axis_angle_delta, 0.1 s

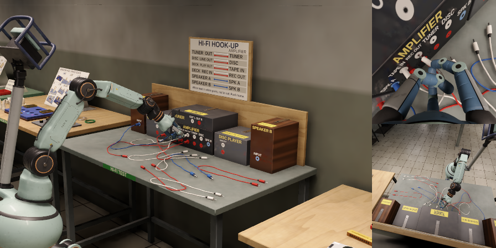R 692 -155 75, 63 -37 -68, -77 -30 -56, 13, tips 0 27 100, 6 -2 141, -9 1 142. Base. Camera -935 -1950 745, 66 71 -24, 73 -68 0

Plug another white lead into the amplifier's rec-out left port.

position: 0.7 0.5 0.2; rotation: 0.47 0.58 -0.67 0.2; gripper: 1.1; thumb: 0.0 0.0 0.0; index: -1.4 -0.1 -0.8; middle: 1.3 -0.2 -0.7
base: 0.0 0.0 0.0
